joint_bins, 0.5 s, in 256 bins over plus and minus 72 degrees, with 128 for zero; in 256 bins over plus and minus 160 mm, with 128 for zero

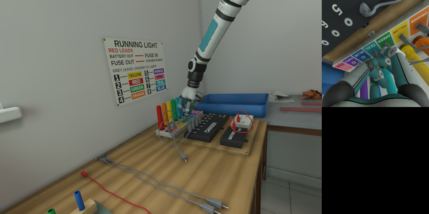R joints 23 47 90 17 28 -39, 685 -222 68, 31 1 -95, 95 4 31, 23, tips 0 30 94, 19 -5 146, 10 -6 122, 7 -15 111, -19 -5 146. Torso joints 659. Base. Camera 308 489 319, 59 -77 -24, -80 -58 -13

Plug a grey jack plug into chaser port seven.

127 122 133 127 131 130 39 128 128 128 128 128 128 128 128 128 128 128 128 128 127 128 128 128 128 128
